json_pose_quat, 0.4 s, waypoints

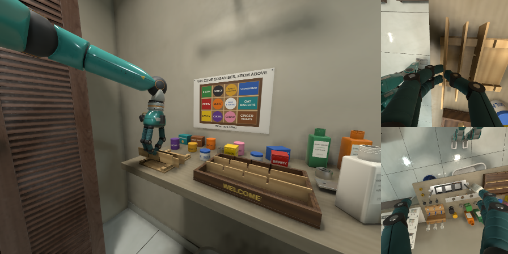R 476 -305 427, 0 0 -100, 0 100 0, 126, tips 0 -75 146, 12 74 147, -12 74 147. L 442 458 65, -10 -1 -100, 99 13 -10, 0, tips 0 7 145, 12 -8 146, -12 -8 146. Base. Head 40 8. Camera 178 60 219, 76 64 -14, 64 -77 0
{"right": {"position": [0.476, -0.305, 0.427], "rotation": [0.002, 0.001, 1.000, 0.002], "gripper": 0.126, "thumb": [0.000, -0.075, 0.146], "index": [0.012, 0.074, 0.147], "middle": [-0.012, 0.074, 0.147]}, "left": {"position": [0.442, 0.458, 0.065], "rotation": [0.035, -0.659, -0.750, 0.035], "gripper": 0.000, "thumb": [0.000, 0.007, 0.145], "index": [0.012, -0.008, 0.146], "middle": [-0.012, -0.008, 0.146]}, "base": [0.000, 0.000, 0.000], "head": [0.700, 0.141]}

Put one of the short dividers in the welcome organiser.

{"left": {"position": [0.468, 0.409, 0.098], "rotation": [0.044, -0.779, -0.625, 0.027], "thumb": [0.000, -0.023, 0.125], "index": [0.012, 0.015, 0.133], "middle": [-0.012, 0.015, 0.134]}}
